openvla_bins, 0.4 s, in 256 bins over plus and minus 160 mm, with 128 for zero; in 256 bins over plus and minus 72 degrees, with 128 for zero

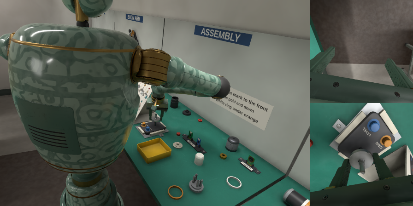R 5 82 1085, -8 79 61, -100 -7 -3, 49. L -558 -123 1167, -8 90 44, -98 0 -19, 110. Base. Camera 623, 8 -90 -44

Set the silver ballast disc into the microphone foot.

127 135 132 128 128 128 99 128 128 128 128 128 128 255 128 128 128
